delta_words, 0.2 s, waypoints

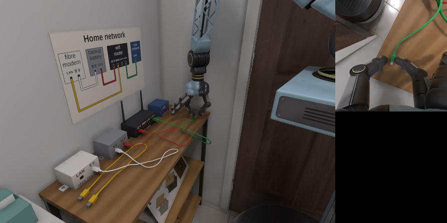R 143 437 913, 1 100 0, -100 1 1, 14, tips 0 -20 176, 30 124 157, 0 17 178, -30 125 157. Camera 483, -1 43 90, 100 2 0

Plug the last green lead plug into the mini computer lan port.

R right 37 up 3 near 1 cw 5 tipright 3 close 1t500500500i500501499m500500499r500501500
